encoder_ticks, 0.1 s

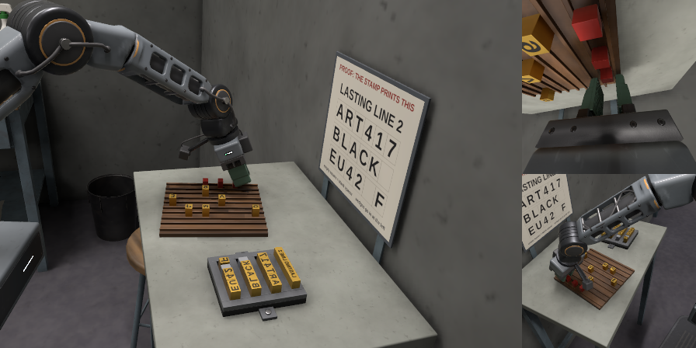R joints -40 48 75 -21 40 51, 562 365 902, 39 3 -92, -6 100 1, 23. Torso joints 477. Camera 512 -533 1369, 9 89 -45, 99 -6 8
1592,2590,2901,1809,2503,2626,23,477

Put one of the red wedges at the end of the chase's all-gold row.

1592,2591,2900,1807,2505,2631,0,477
